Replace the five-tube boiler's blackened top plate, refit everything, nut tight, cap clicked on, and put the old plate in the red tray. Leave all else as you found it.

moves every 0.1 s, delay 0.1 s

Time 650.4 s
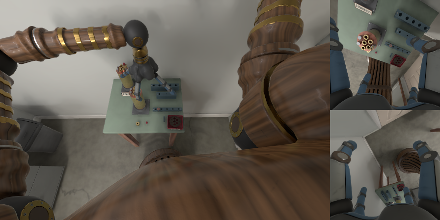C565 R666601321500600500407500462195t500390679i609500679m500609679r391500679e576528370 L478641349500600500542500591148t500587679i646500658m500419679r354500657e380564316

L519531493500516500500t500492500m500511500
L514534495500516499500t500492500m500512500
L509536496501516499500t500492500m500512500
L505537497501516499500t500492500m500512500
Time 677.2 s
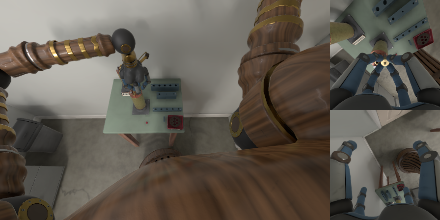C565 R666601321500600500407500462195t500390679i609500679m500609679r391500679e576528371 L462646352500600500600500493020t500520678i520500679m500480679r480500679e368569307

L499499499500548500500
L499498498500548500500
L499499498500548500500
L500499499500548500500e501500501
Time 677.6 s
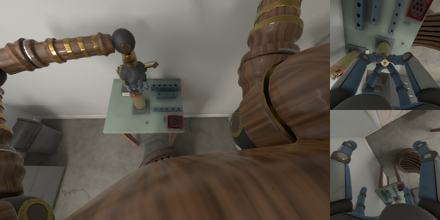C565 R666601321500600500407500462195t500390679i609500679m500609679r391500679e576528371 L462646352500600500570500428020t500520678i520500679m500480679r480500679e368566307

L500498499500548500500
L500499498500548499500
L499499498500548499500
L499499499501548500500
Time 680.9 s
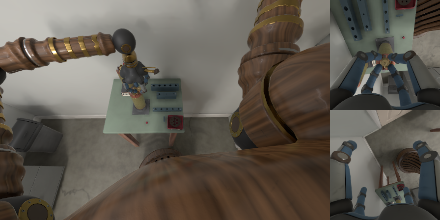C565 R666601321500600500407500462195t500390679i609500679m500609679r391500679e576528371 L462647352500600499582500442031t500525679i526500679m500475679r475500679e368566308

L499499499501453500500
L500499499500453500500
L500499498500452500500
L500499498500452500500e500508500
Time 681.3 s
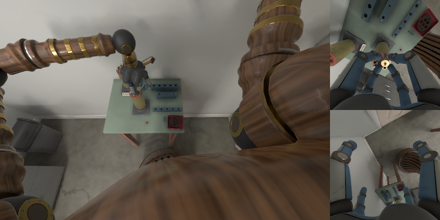C565 R666601321500600500407500462195t500390679i609500679m500609679r391500679e576528371 L462647352500600500600500501031t500525679i526500679m500475679r475500679e368567308

L499499499500453500500
L499499499500453500500
L499499498500453500500
L499500498500453500500
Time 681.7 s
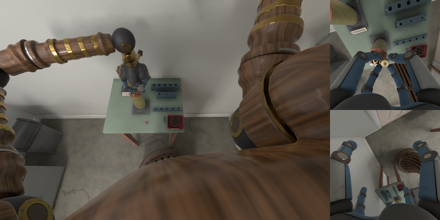C565 R666600321500600500407500462195t500390679i609500679m500609679r391500679e576527370 L462646352500600500568500573031t500525679i526500679m500475679r475500679e368569307

L499499498500453500500e503509501
L500499498500453500500
L500500498500452500500
L499500499500452501500
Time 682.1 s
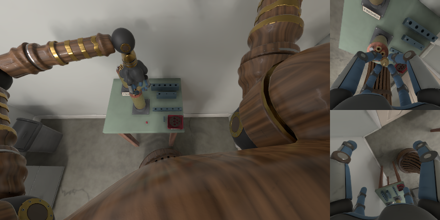C565 R666600321500600500407500462195t500390679i609500679m500609679r391500679e576528370 L463646352501600500502500600031t500525679i526500679m500475679r475500679e368572307

L499499499500453501500
L500499499500453500500e503509501
L500500498500453500500
L499500498500453500500
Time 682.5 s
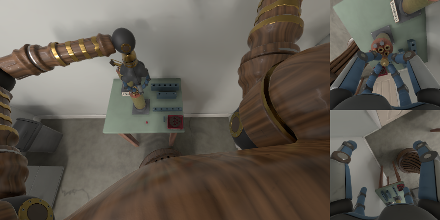C565 R666600321500600500407500462195t500390679i609500679m500609679r391500679e576528371 L463646352500600500443500582031t500525679i526500679m500475679r475500679e368575307

L499499498500453500500
L499499498500453500500e502510500
L500499499500456500500
L500500499500462500500
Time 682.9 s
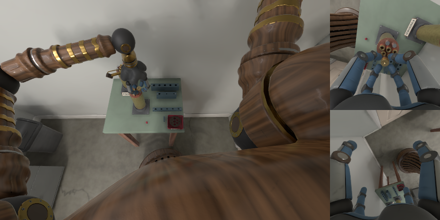C565 R666600321500600500407500462195t500390679i609500679m500609679r391500679e576527371 L462646352500600500401500517031t500525679i526500679m500475679r475500679e368578306

L499499499500473500500
L499499498500488500500
hold
hold
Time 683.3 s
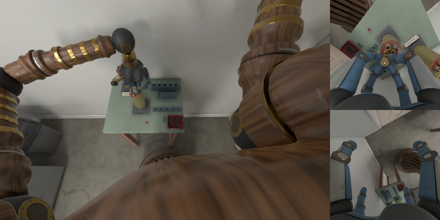C565 R666600321500600500407500462195t500390679i609500679m500609679r391500679e576527370 L462646352500600500400500493031t500525679i526500679m500475679r475500679e368579306

hold
L500500499500500500500
hold
hold
L499499498
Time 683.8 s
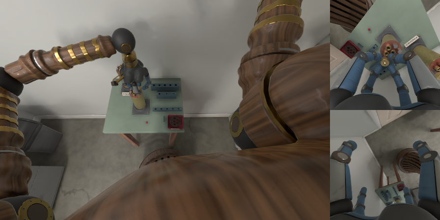C565 R666600321500600500407500462195t500390679i609500679m500609679r391500679e576527370 L462646352500600500400500493031t500525679i526500679m500475679r475500679e369579306

Lt500495500i494500500m500505500r506500500
L499499499500501500500
L499499499500502500500t500495500m500505500r506500500
L500499498500503500500t500495500i494500499m500505500r506500499
Lt500499499i497500498m500502499r503500498
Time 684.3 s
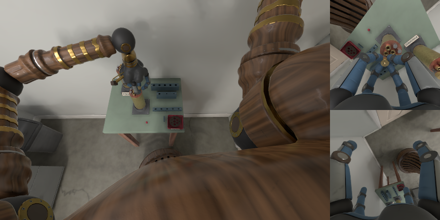C565 R666600321500600500407500462195t500390679i609500679m500609679r391500679e576527370 L462646352500600500400500496022t500521679i521500680m500479680r479500680e369579306

L499499499500502500500t500497498i493500496m500506496r507500496
L499500499500503500500t500494496i489500494m500510494r512500494
L500499498501503500500t500492496i487500493m500512494r513500493
L500499498501508500500
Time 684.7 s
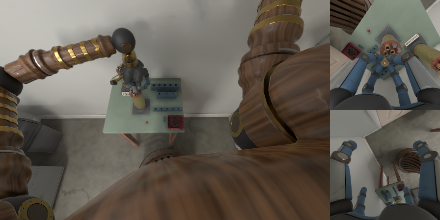C565 R666600321500600500407500462195t500390679i609500679m500609679r391500679e576527370 L463646352500600500400500501020t500520678i520500679m500480678r480500679e369578306

L499499499500518500500
L499498499500530500500
L499499498500540500500
L499499498500546500500
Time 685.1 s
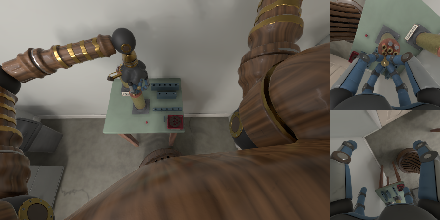C565 R666600321500600500407500462195t500390679i609500679m500609679r391500679e576527370 L462646352500600500409500541020t500520678i520500679m500480678r481500679e368576307

L500498498500547500500e500496501
L500498498500547499500
L499499499500548499500
L499499499501548500500
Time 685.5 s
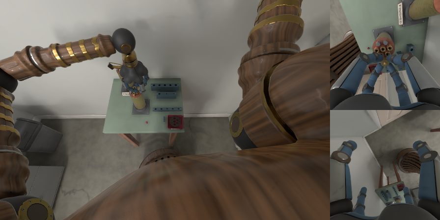C565 R666600321500600500407500462195t500390679i609500679m500609679r391500679e576527370 L462646352500600500467500594020t500520678i520500679m500480678r481500679e368573307

L500498498501547500500
L500498498500547500500
L499499499500547500500
L499498499500547500500
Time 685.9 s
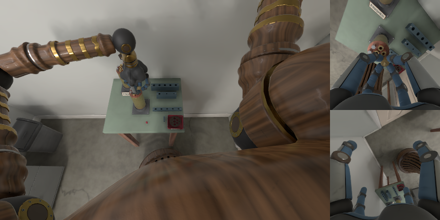C565 R666600321500600500407500462195t500390679i609500679m500609679r391500679e576527370 L462646352500600500528500596020t500520678i520500679m500480678r481500679e368570307

L499498498500548499500e500498500
L500499498500548499500
L500498498501547500500i488501494r512499494
L499498499501547500500
